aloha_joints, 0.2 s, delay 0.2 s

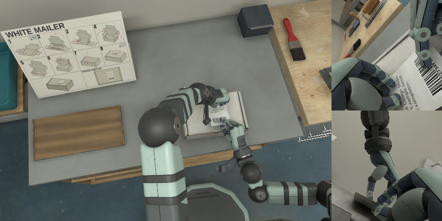R joints 18 26 94 108 -72 13 -151, 448 -19 99, 78 36 -52, 59 -11 80, 0, tips 13 30 104, 14 47 105, 5 38 53, -9 36 47. L joints 110 3 25 83 -11 -15 -67, 523 -17 88, 0 -1 -100, -26 97 -1, 11, tips 14 -31 103, 18 -55 104, 3 -54 104, -10 -58 102. Torso joints 831. Base. Camera 226 212 1006, 31 -3 -95, -11 -99 -1
[1.920, 0.047, 0.438, 1.455, -0.197, -0.264, -1.169, 0.14, 0.014, -0.031, 0.103, 0.018, -0.055, 0.104, 0.003, -0.054, 0.104, -0.010, -0.058, 0.102, 0.316, 0.448, 1.633, 1.892, -1.259, 0.229, -2.640, 0.00, 0.013, 0.030, 0.104, 0.014, 0.047, 0.105, 0.005, 0.038, 0.053, -0.009, 0.036, 0.047, 0.831, 0.000, 0.000, 0.000]

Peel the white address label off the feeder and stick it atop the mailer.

[1.912, 0.046, 0.433, 1.452, -0.192, -0.265, -1.171, 0.33, 0.013, -0.021, 0.105, 0.017, -0.060, 0.106, 0.003, -0.059, 0.106, -0.010, -0.058, 0.102, 0.317, 0.447, 1.634, 1.892, -1.258, 0.230, -2.640, 0.11, 0.013, 0.023, 0.104, 0.013, 0.052, 0.105, 0.005, 0.038, 0.057, -0.009, 0.035, 0.051, 0.831, 0.000, 0.000, 0.000]
